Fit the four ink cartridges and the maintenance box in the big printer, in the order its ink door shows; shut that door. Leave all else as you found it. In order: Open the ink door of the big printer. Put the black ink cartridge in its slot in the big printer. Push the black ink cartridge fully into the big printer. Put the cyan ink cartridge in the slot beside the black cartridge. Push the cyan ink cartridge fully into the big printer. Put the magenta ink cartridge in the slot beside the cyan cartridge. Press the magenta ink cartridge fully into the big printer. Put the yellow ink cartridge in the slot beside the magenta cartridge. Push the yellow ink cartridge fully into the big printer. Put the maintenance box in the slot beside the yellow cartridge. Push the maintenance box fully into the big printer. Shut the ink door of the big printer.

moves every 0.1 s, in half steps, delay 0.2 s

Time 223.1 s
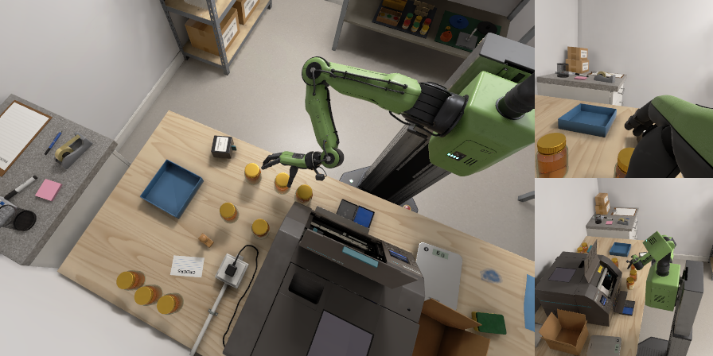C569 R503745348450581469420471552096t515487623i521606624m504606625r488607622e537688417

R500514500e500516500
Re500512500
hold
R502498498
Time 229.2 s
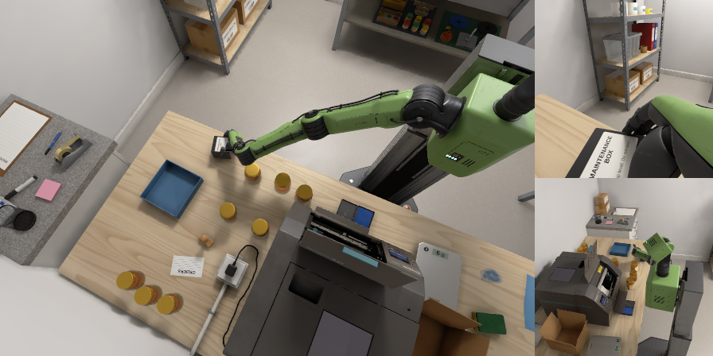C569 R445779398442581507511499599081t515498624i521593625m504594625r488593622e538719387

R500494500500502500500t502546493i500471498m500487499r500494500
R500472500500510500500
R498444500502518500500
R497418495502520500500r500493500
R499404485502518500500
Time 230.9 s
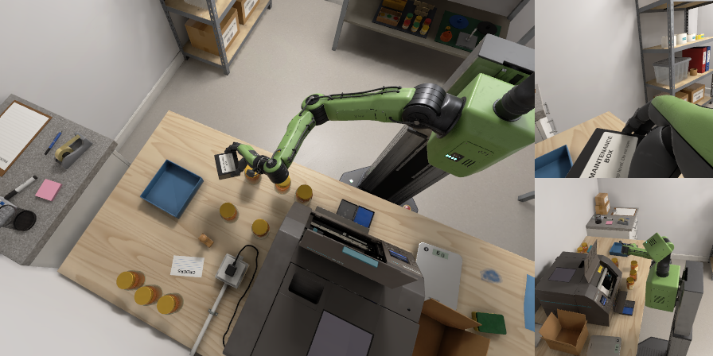C569 R465738354432572488469487594078t515500624i521593625m503593625r487593621e539714402

R588486456502470498500
R580490467502474498500
R566492474500478498500
R550494483500484498500
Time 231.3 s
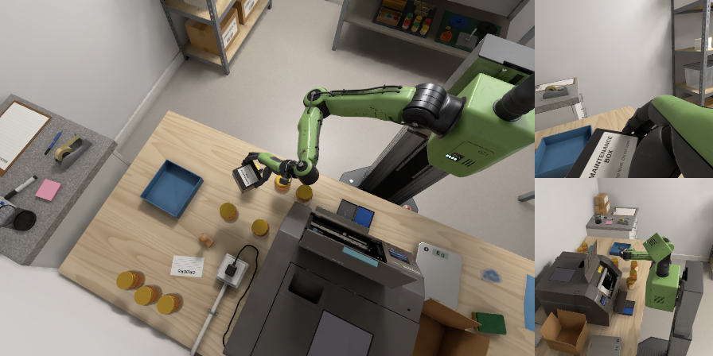C569 R484734343436572474448485584078t515500624i521593625m503593625r487593621e541714406

R529496489500490498500
hold
hold
hold
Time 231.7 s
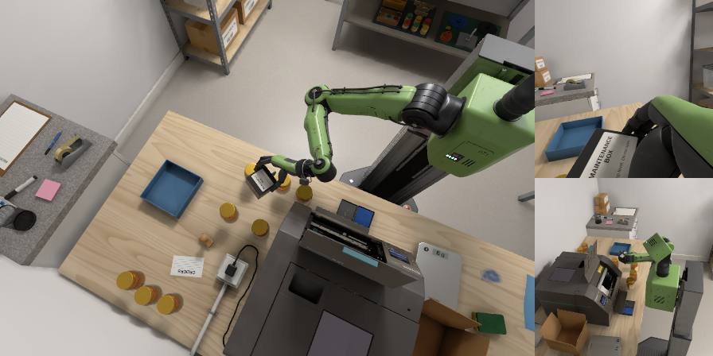C569 R493733340439573468440484579078t515500624i521593625m503593625r487593621e542713408

B499500501
R502498500 B492500505
B480500512
B466499519
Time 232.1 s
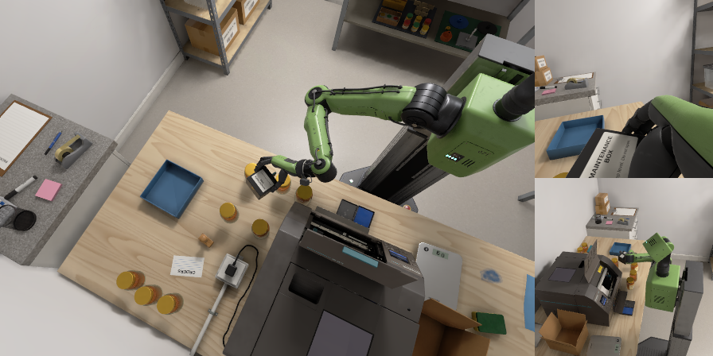C569 R493734340440573468440485578078t515500624i521593625m503593625r487593621e542714408

B454499525
B445499529
B441498532
Rt501545494i499471498m501487499r501492501 B440498534
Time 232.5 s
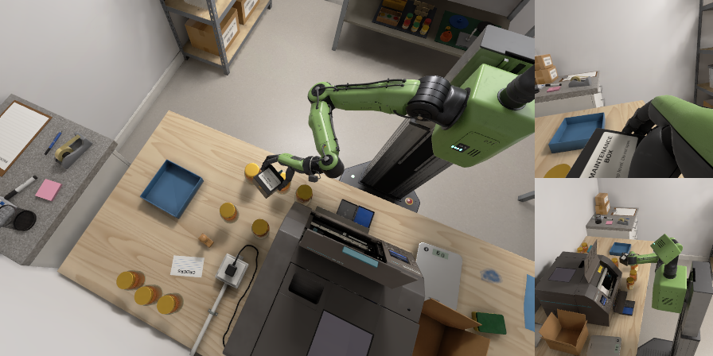C569 R501734343442573465436485575078t515500624i521593625m503593625r487593621e546714413

B443498531
B450499527
Rr501493500 B460499522
B472499516
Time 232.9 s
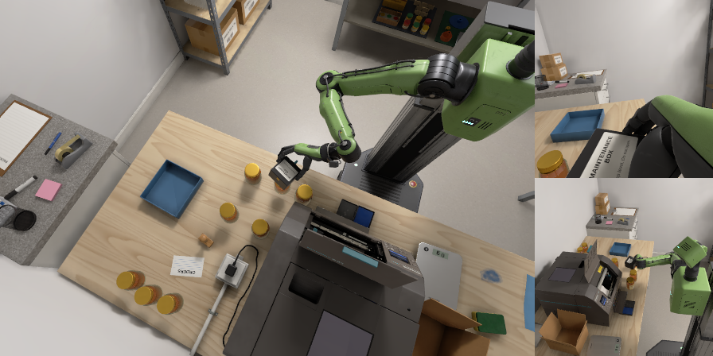C569 R515734351445573459429485568078t515500624i520593625m504593625r488593622e554714426

R499500496500500500500 B486500508
B494500505
B493500514
B485499530
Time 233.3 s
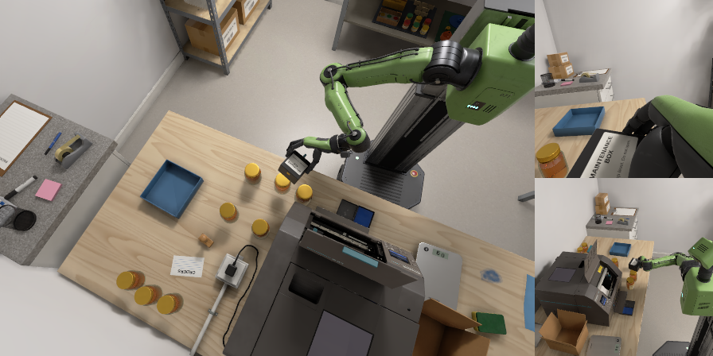C569 R523733356447573456425485565078t515500624i520593625m504593625r488593622e557714432

B477499543
R505494503 B470498552
B465498561
B461498568
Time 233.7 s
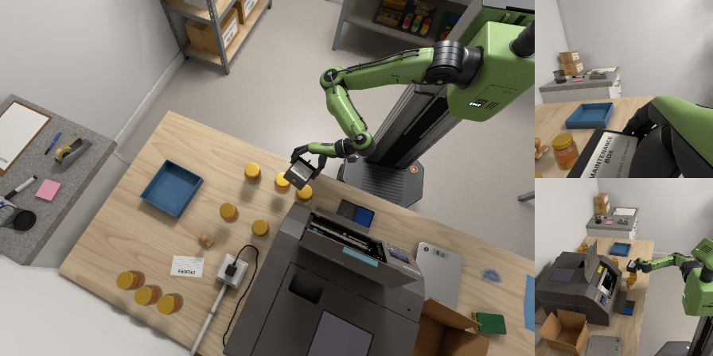C569 R529734349451573453420485559078t515500624i520593625m504593625r488593622e557714428

R502498500 B459497572
B458497575
B459497573
B461497569
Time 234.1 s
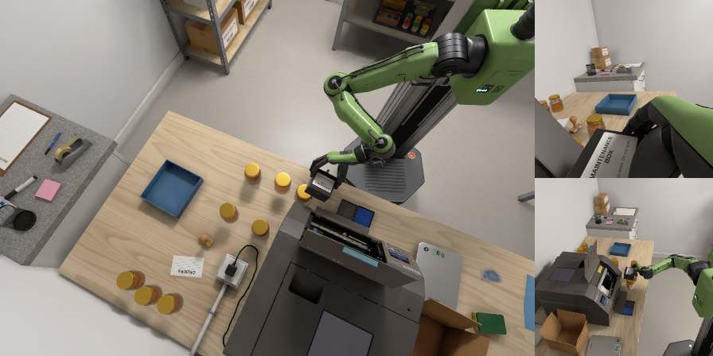C569 R552734336463573442409485539078t515500624i520593625m504593625r488593622e562714418

B464498563
B469498554
B475499544
Rt503545494 B482499533
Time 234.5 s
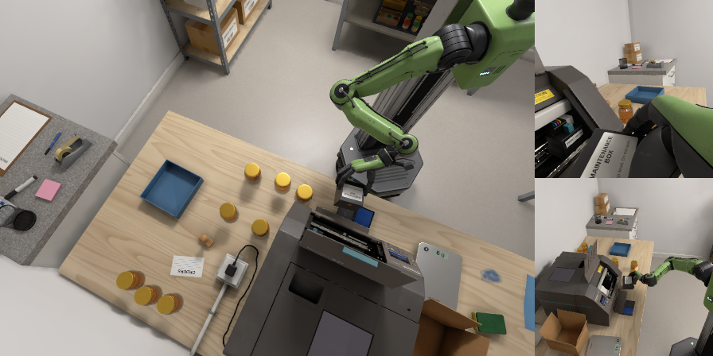C569 R573734330476573436403485520078t515500624i520593625m504593625r488593622e566714412

B489499520
R500500500
hold
R500498500
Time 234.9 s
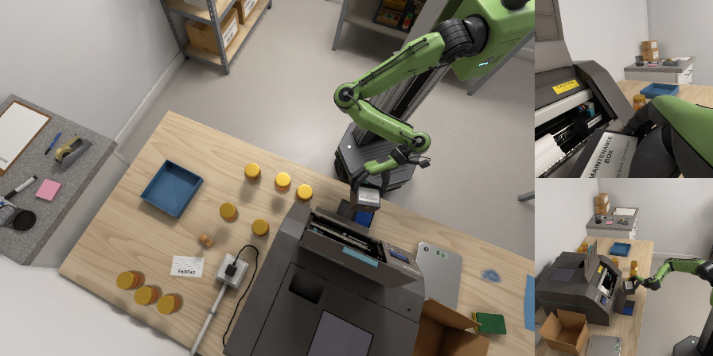C569 R583734328481573434402485511078t515500624i520593625m504593625r488593622e568714410

hold
hold
B500500500
R502504500e500506500
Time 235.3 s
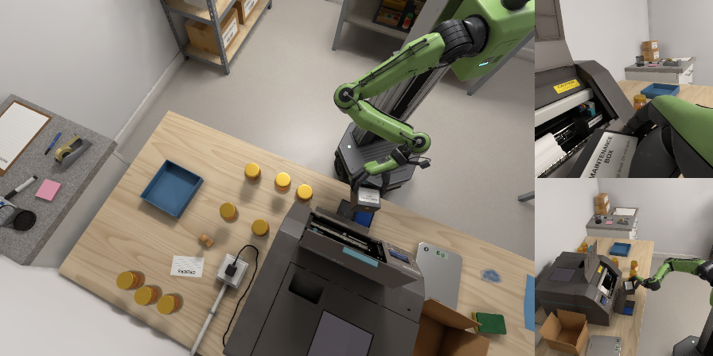C569 R582734328481573434402485512078t515500624i520593625m504593625r488593622e568714410

R502518500e500520500
R502530502e500532500
R500530502e500534498
R502518500e500524498
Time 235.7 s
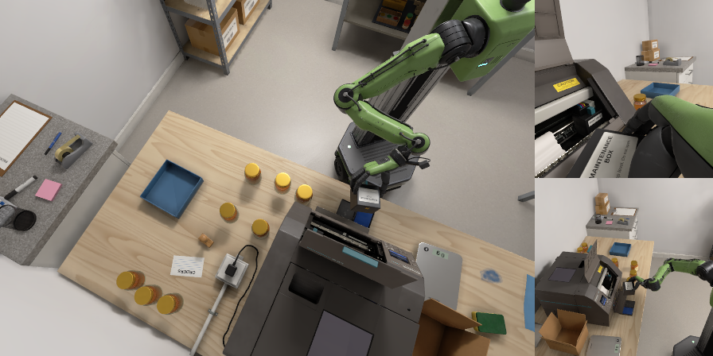C569 R582737328481573434402485512078t515500624i520593625m504593625r488593622e568717411

R502504500
hold
hold
hold
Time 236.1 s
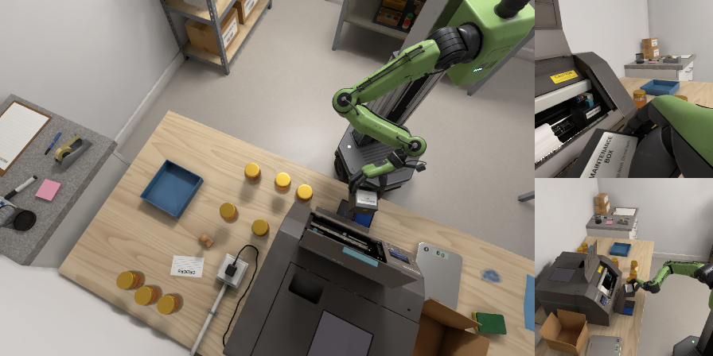C569 R582741328481573434402485512078t515500624i520593625m504593625r488593622e568720410

hold
R501528506504506493500
R500558510507512485500
R482578507507520483500
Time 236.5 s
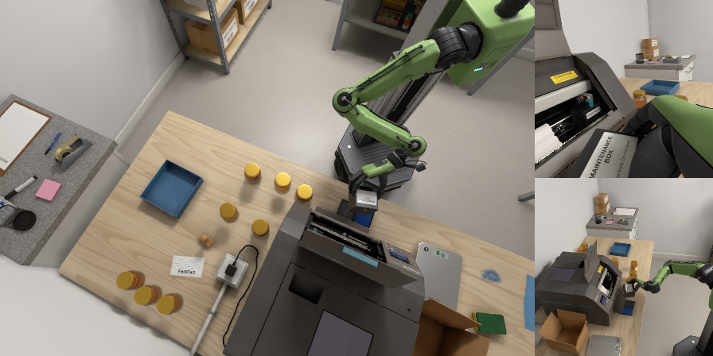C569 R582743328481574436402487513078t515500624i520593625m504593625r488593622e569722411

R462584499505528485500
R440580496502532490500
R425568495499534496500
R427554496498530498500
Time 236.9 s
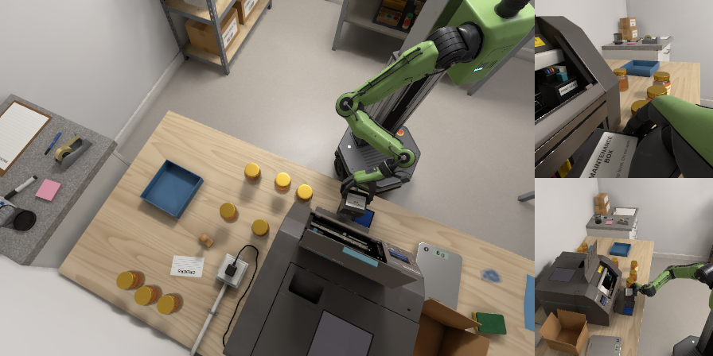C569 R574761329478579442405496531078t515500624i520593625m504593625r488593622e574731413

R436544495500524498500
R451530488500514500500
R465518483500504500500
R482506488500500500500
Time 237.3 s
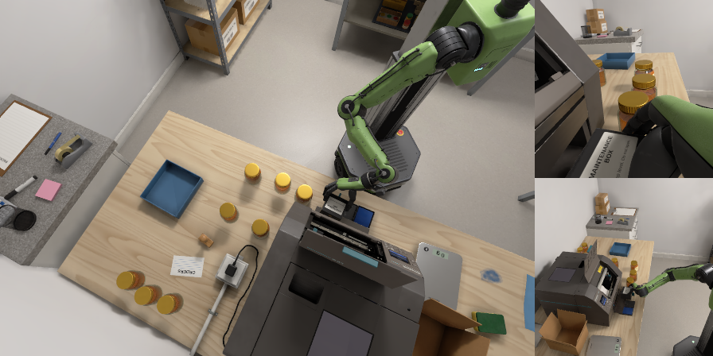C569 R561771328470579447412498547078t515500624i520593625m504593625r488593622e576732411

hold
hold
hold
hold
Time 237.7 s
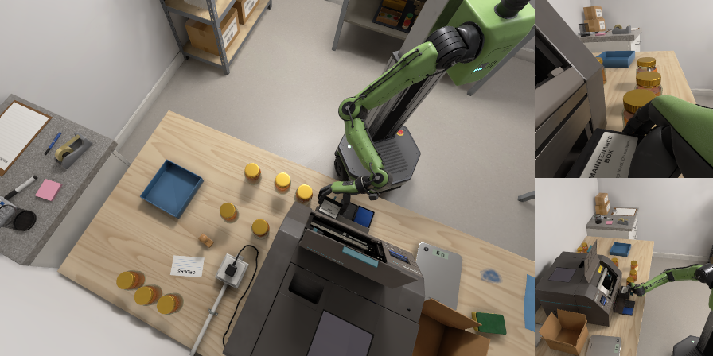C569 R557773326469579447412498548078t515500624i520593625m504593625r488593622e577733410

R493500482504500499500
R483502464507498495500
R478502459505496497500
R478500467500494498500
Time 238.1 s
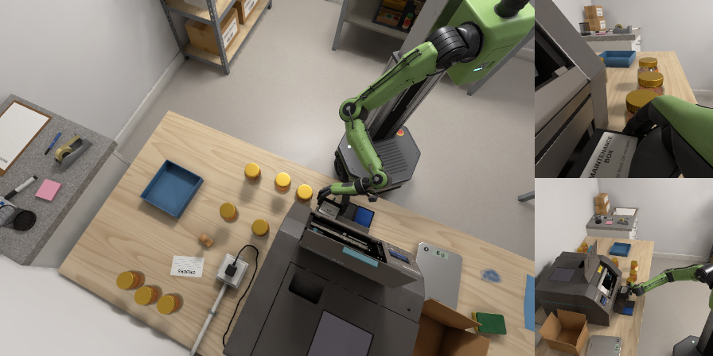C569 R555773322471581449412498547078t515500624i520593625m504593625r488593622e579733406

R482498476500494500500
R485496483500494500500
R489496484498496500500
R493496486498496500500
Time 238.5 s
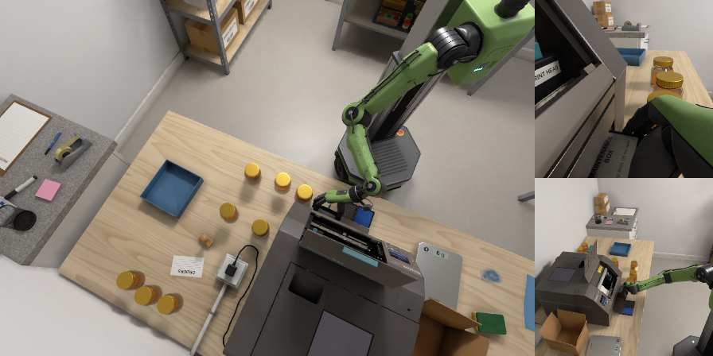C569 R552774316474582449410498544078t515500624i520593625m504593625r488593622e580733403

R496498491
hold
R502496500
hold
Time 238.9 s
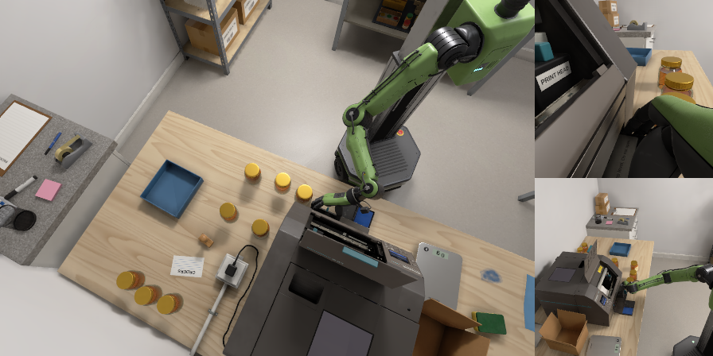C569 R550774314475582448409499542078t515500624i520593625m504593625r488593622e581732402

hold
Ri501471498r500493501
R502498500t501523500i500485500m500493500r500496500
Rt501500500i499500500m500499500r500499500
Rt500499500i499502500m500502500r500501500
Rt500498500i500503500m500503500r500503500
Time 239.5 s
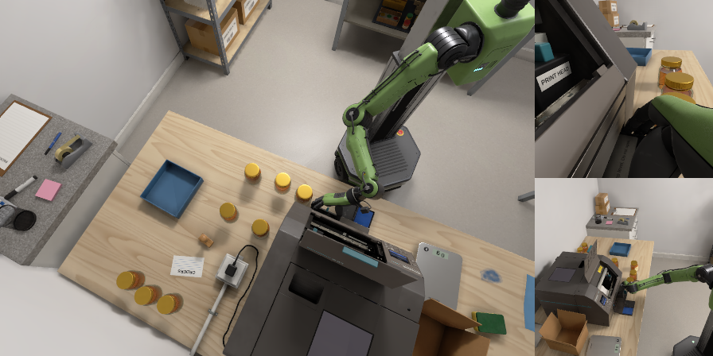C569 R550774314475582448409499542079t515499624i520593625m504593625r488593622e581732402

Rt500498500i500504500m500504500r500505500
R500500502t500494500i500507500m500507500r500508500
Rt500491499i501510499m500510500r500508500
Ri501507499r500507500
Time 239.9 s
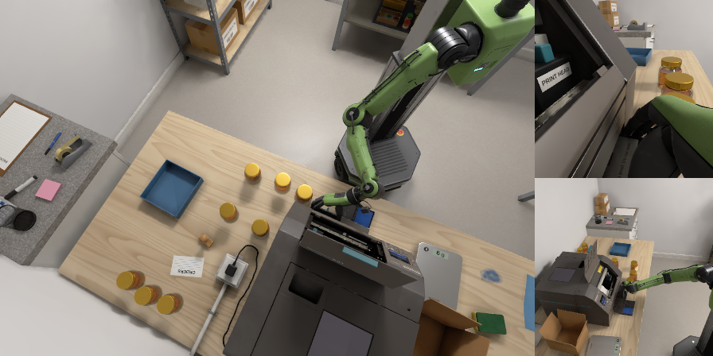C569 R550773314475582448409499542085t515496624i520596625m504596625r487596622e580732402

Rr500505500
hold
hold
hold
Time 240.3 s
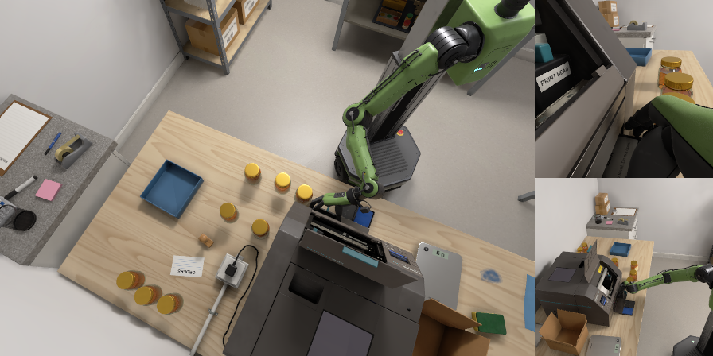C569 R550773314475582448409499542096t515488623i521606624m504606625r487607622e580732402

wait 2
R507500514500500502500
R520502541499500506500
R532506555
R541510551
R548516534499498496500
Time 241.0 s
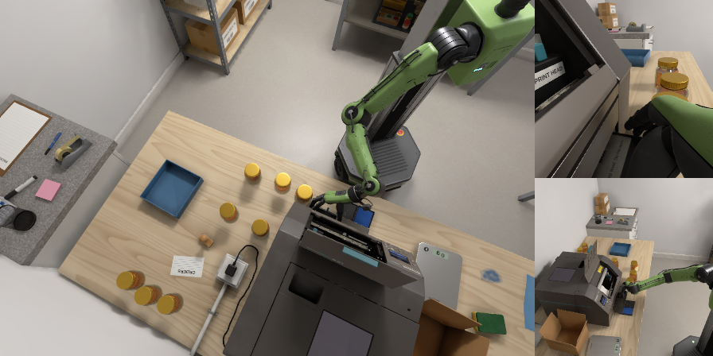C569 R553774319473581448409497542096t515488623i521606624m504606625r487607622e578732408

R554520517500496492500
R553520508502494490500
R548514505502494492500
R540506502499494494500
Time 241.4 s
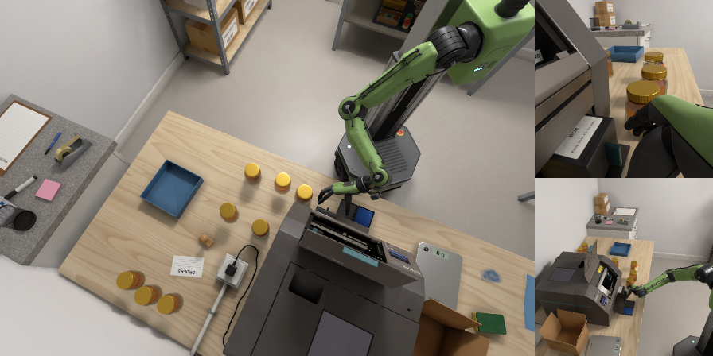C569 R562777326476581447409500540096t515488623i521606624m504606625r487607622e578734412

R531502500499494496500
R519500496500494498500
R506500489500496498500
R498500479
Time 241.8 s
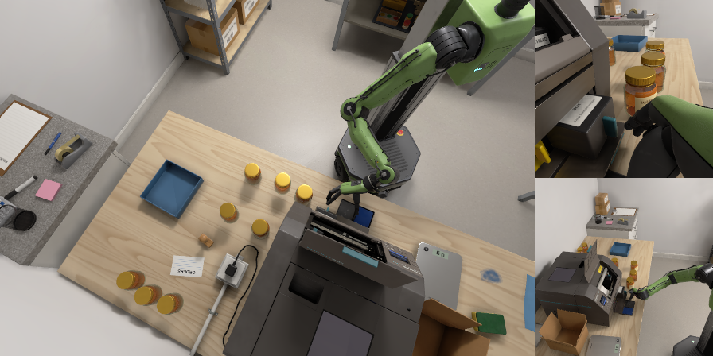C569 R571778326483582446407504536096t515488623i521606624m504606625r487607622e580737413

R489500471
R483500462500498500500
R477498451498496500500
R478498449498496498500i501500500
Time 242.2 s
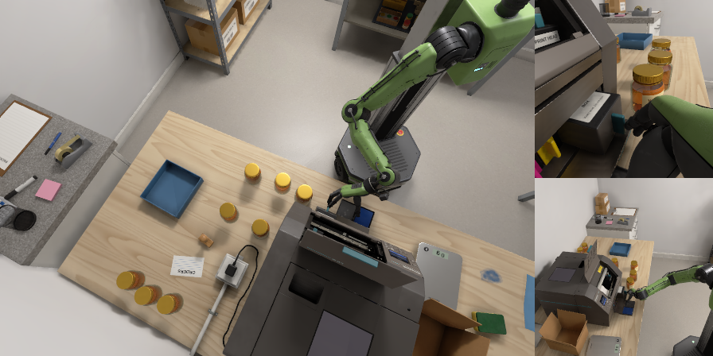C569 R570779321485583446406506534096t515488623i520606624m504606625r487607622e582738409

R480498455498496498500
R483498464
R487498475
R490498480498498500500i501501500
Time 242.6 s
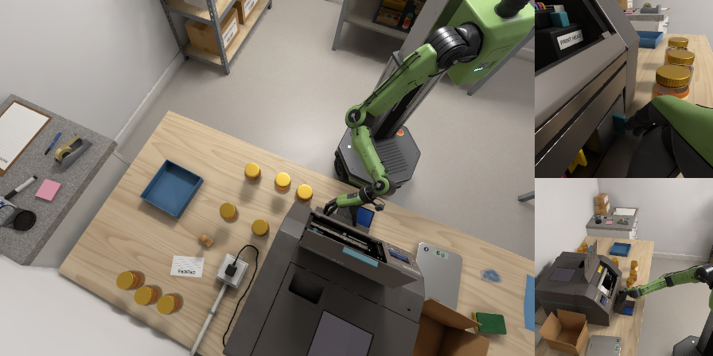C569 R566778311488582445405507532096t515487623i521605624m504606625r487607622e585738402

R490498480498498500500
R493498484
R497498493500500500500i501501500
hold
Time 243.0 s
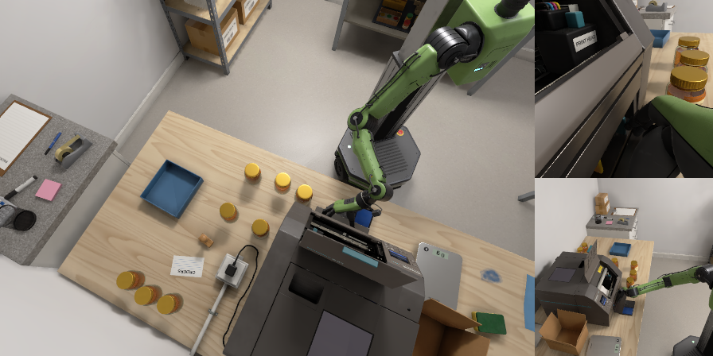C569 R563778307489582444405508531096t515487623i521606624m504606625r487607622e587737399

Ri502500500
Ri502500500
hold
R507496514500500502500
R521488539501502504500i502501500
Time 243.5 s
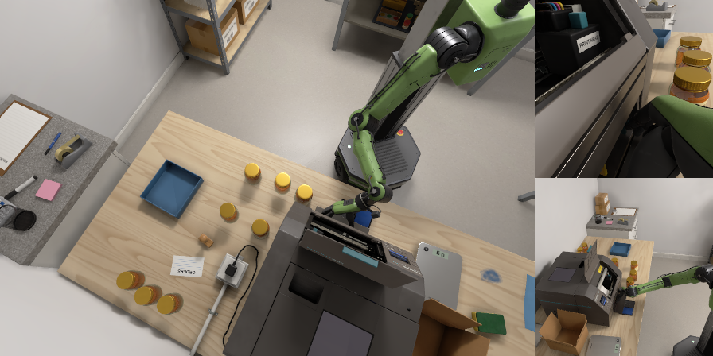C569 R563778306489582444405509531096t515487623i521606624m504606625r487607622e587737399

R528474556503506507500
R529458559502506509500i499502499
R525452548502506509500i499500500
R518454534503506507500
